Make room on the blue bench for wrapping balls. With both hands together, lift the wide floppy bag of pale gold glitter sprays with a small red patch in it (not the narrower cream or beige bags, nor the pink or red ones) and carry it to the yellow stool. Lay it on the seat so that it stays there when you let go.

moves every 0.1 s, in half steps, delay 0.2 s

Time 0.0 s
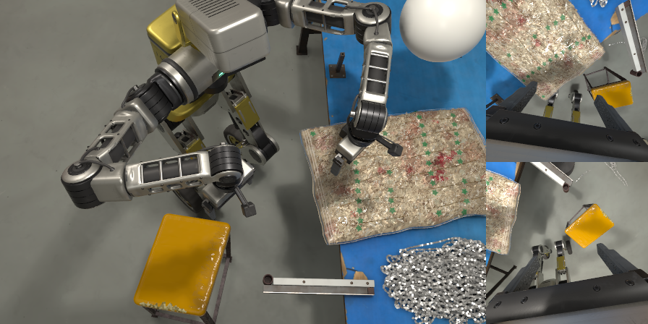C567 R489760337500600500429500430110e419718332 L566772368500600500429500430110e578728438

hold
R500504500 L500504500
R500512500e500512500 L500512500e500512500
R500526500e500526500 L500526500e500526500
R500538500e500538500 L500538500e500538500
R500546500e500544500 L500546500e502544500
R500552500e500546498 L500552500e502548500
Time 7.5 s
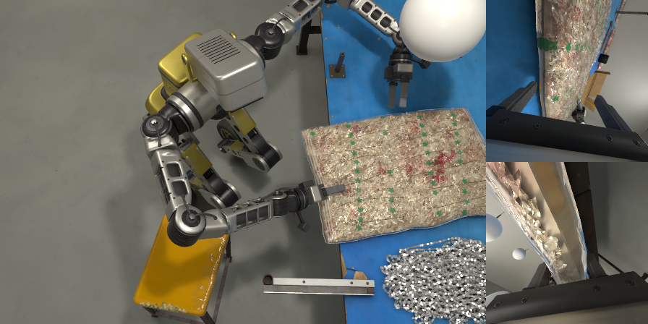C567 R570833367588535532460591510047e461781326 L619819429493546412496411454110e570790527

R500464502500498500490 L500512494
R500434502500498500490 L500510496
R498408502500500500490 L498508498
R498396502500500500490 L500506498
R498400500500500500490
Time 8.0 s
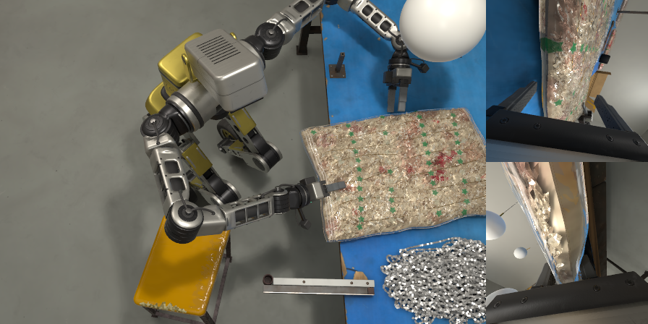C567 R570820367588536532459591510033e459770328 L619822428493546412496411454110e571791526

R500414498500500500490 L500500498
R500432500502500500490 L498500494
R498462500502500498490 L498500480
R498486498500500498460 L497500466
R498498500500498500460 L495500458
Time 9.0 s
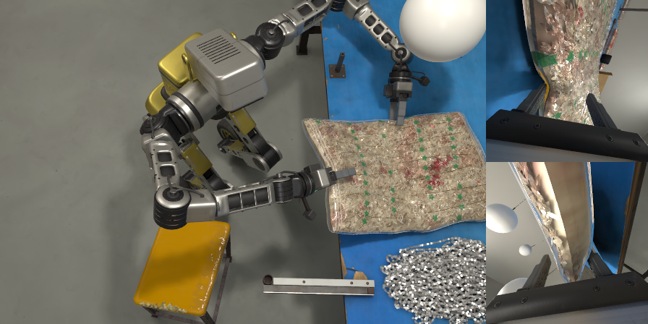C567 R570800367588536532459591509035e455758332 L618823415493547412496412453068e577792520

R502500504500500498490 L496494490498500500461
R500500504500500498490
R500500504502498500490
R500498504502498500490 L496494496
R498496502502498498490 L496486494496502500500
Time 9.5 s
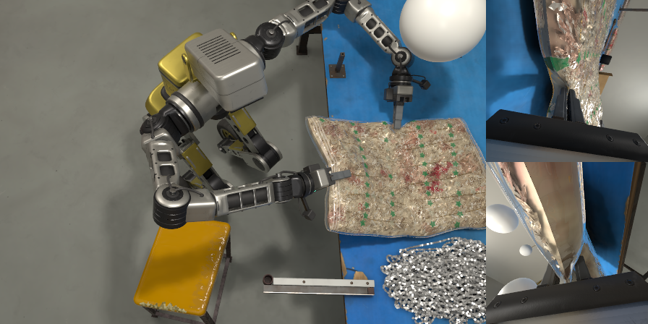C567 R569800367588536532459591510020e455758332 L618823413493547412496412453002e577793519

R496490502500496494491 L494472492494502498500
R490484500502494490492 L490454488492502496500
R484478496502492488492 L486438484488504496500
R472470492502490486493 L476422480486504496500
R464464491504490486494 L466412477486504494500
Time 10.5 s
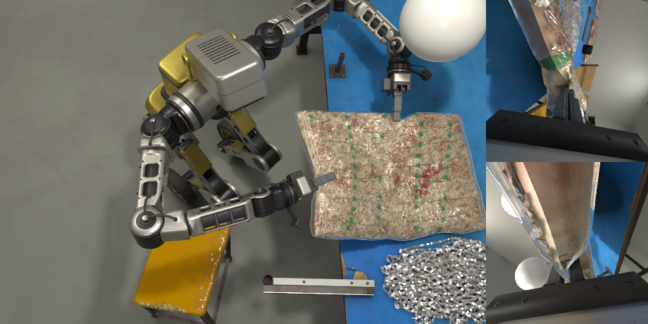C567 R555788361589520542474596510010e436777323 L607794405492534406488407467001e577791519

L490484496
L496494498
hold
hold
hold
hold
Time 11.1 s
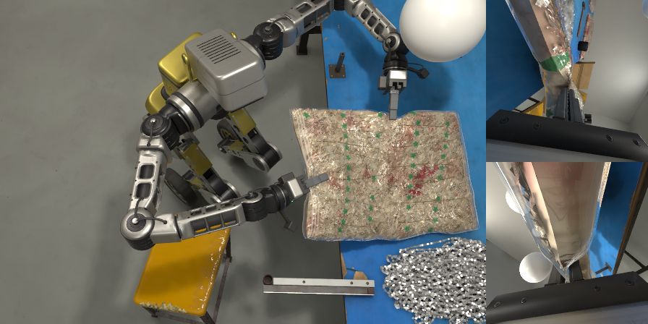C567 R552786360588519543475596509008e433778323 L604791404492533406487406468001e577789519

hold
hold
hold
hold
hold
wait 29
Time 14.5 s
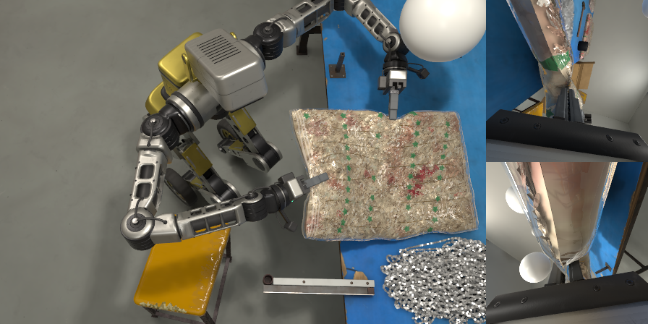C567 R552786360588519543475596509008e433778323 L604791404492533406487406468001e577789519

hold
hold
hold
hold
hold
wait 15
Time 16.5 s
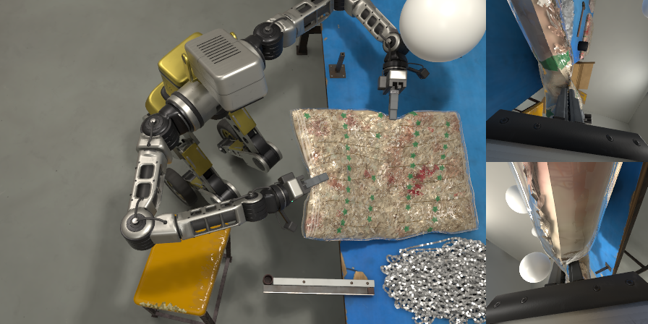C567 R552786360588519543475596509008e433778323 L604791404492533406487406468001e577789519

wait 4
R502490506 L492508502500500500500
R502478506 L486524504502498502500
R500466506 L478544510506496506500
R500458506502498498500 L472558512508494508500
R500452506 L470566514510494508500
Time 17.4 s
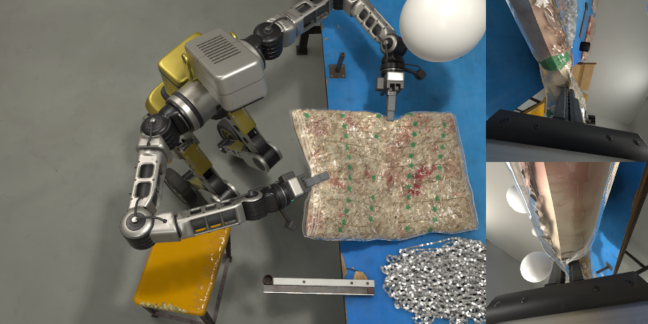C567 R552782360588519543475596509008e433775324 L602797406492536407489407465001e576790521

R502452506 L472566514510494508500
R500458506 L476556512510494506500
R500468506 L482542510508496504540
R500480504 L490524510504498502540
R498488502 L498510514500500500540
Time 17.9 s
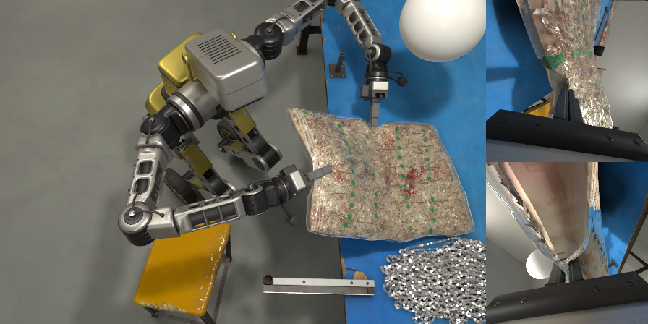C567 R553772361588519543475596509008e434770325 L595812409495543410497410457013e572791525

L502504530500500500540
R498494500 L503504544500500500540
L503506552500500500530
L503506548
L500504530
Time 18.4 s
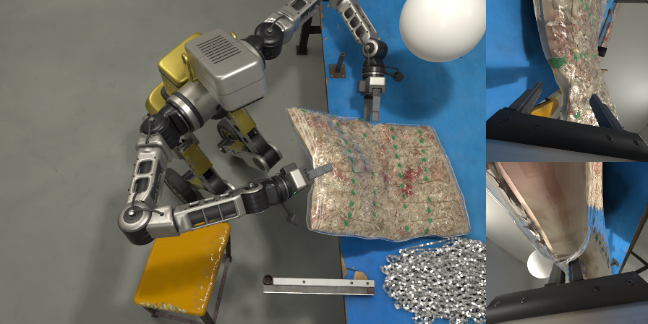C567 R553771361588519543475596509008e434770325 L596814418495543410498410457110e565790531

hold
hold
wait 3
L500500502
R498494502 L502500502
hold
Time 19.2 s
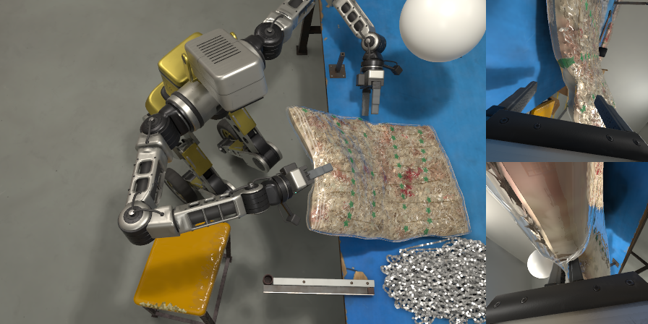C567 R553771361588519543475596509008e434770325 L596815422495544410498410457110e563790534

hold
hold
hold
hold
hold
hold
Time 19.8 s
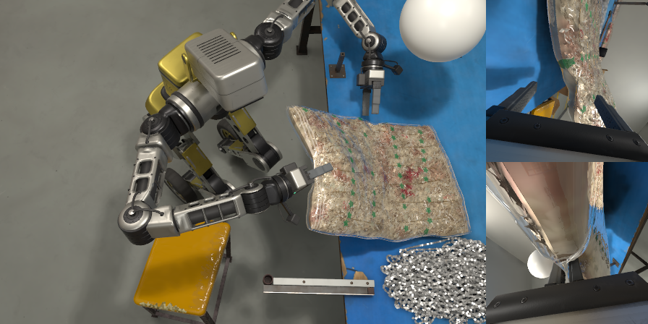C567 R553771361588519544475596509008e434770325 L596815422495544410498410457110e563790534

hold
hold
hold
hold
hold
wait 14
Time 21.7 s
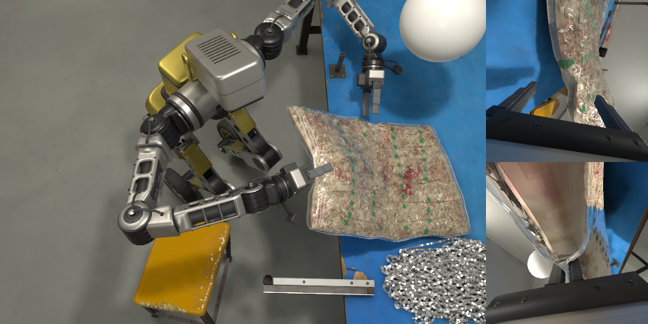C567 R553771361588519543475596509008e434770325 L596815422495544410498410457110e563790534

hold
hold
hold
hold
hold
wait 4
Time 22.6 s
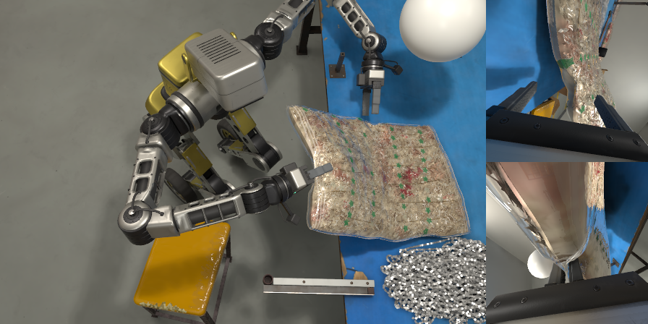C567 R553771361588519543475596509008e434770325 L596815422495544410498410457110e563790534

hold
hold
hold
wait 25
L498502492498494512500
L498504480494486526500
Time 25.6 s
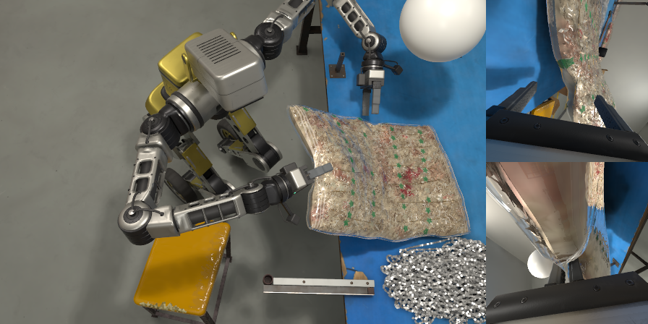C567 R553771361588519544475596509008e434770325 L596815422495544410498410457110e563790534

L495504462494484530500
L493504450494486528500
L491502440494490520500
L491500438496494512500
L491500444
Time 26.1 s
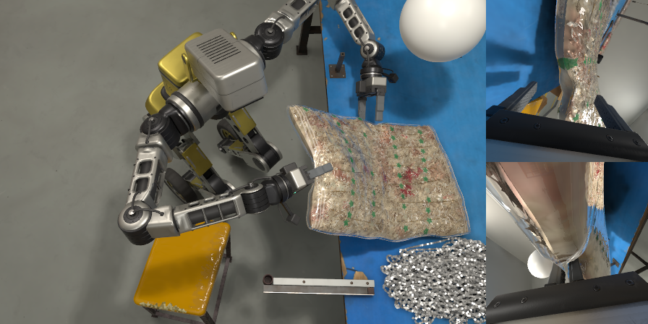C567 R553771361588519543475596509008e434770325 L595816413496538408523410462110e569790528

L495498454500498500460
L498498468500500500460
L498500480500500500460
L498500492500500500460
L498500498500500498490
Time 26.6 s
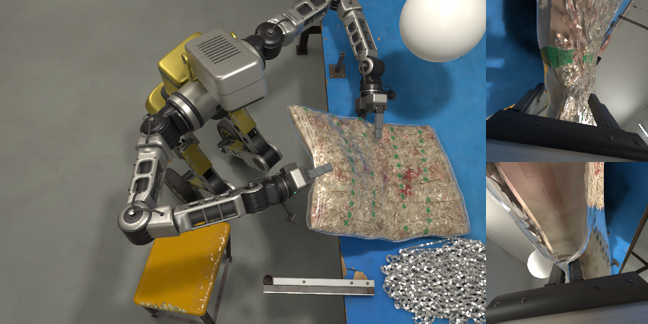C567 R553771361588519543475596509008e434770325 L594816400496537407527411463061e576792520

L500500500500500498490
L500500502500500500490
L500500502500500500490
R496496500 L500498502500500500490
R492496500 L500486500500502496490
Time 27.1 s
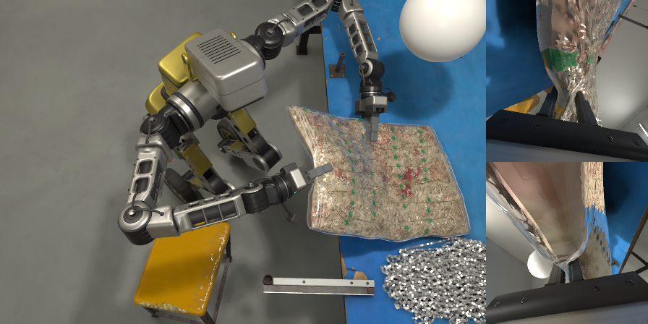C567 R553771361588519544475596509008e434770325 L594816399496537407526411463035e576792520

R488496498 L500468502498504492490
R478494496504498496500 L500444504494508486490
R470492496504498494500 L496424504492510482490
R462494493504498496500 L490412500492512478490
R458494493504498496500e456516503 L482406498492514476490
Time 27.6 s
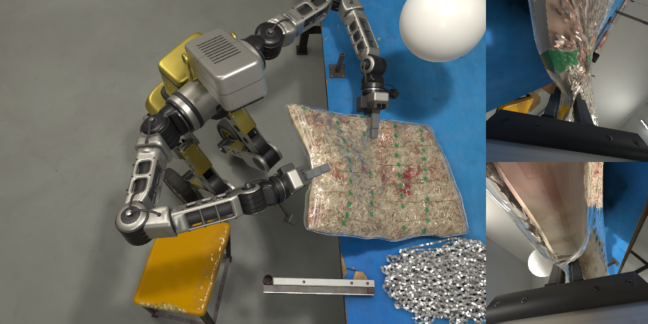C567 R549770360588517544476597510008e429772325 L594807400495535406518408465021e576791521

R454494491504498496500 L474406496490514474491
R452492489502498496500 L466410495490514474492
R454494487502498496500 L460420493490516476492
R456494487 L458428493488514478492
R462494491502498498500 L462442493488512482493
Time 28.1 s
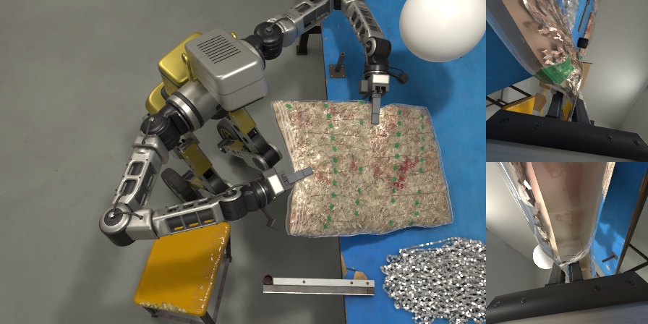C567 R537769357588513545479597512008e417777326 L587784399491531405494405470014e578789518

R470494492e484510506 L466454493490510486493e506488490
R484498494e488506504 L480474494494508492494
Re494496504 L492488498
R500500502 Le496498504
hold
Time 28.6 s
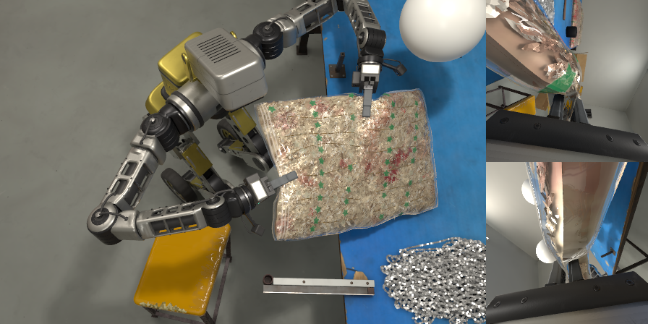C567 R529768355588511546480597514007e411780328 L580773397487527405480405476012e580787515

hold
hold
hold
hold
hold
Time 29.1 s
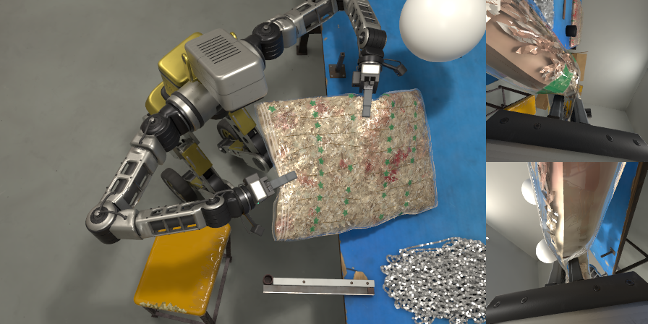C567 R530768355588511546480597514008e411779328 L580773397487527404480405476012e579786516

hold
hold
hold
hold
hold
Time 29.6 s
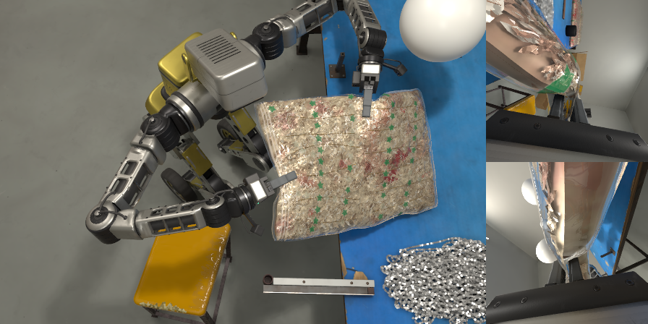C567 R530768355588512546480597513008e411779328 L580773397487526404480405476012e579786516

hold
hold
hold
hold
hold
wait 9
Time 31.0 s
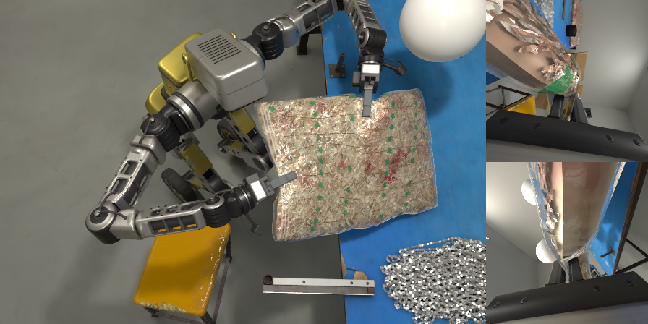C567 R530768355588512546480597513008e411779328 L580773397487527404480405476012e579786516

hold
hold
hold
hold
hold
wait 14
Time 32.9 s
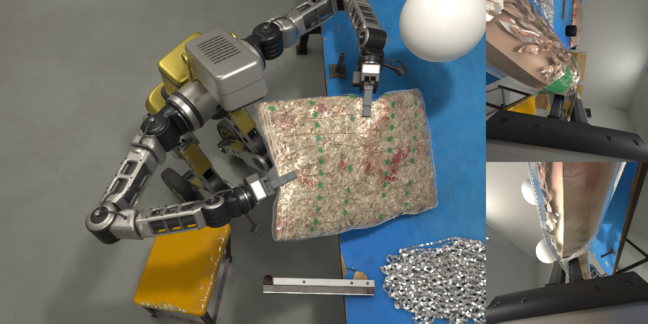C567 R530768355588512546480597513007e411779328 L580773397487526404480405476012e579786516

hold
hold
hold
hold
hold
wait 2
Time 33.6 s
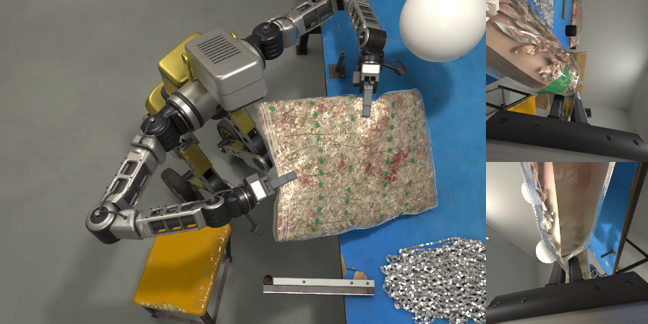C567 R530768355588512546480597514008e411779328 L580773397487526404480405477011e579786516

hold
hold
hold
hold
hold
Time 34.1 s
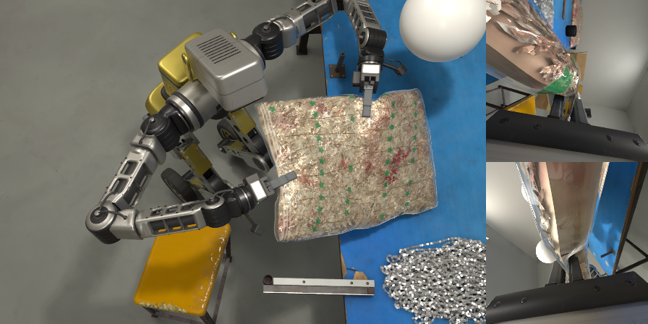C567 R530768355588512546480597513008e411779328 L580773397487526404480405476011e579786516

hold
hold
hold
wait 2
L498496500
hold
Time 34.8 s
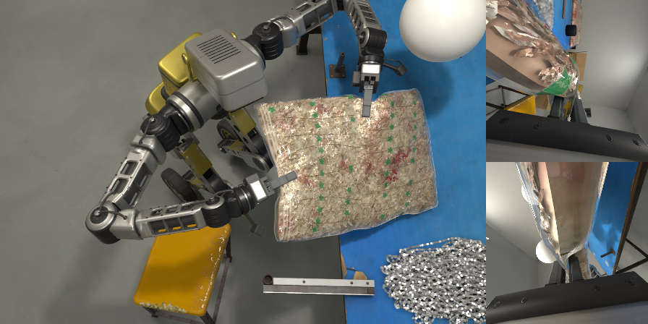C567 R530768355588512546480597513008e411779328 L580773397487526404480405477011e579786516

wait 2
R478490494 L476486492496502498500
R450480489502500498500 L452476483496504496500
R420474481504500498500 L426468471496508494500
R404476477504502500500 L413468463496510496500
R396484474502504502500 L407472457498510496500
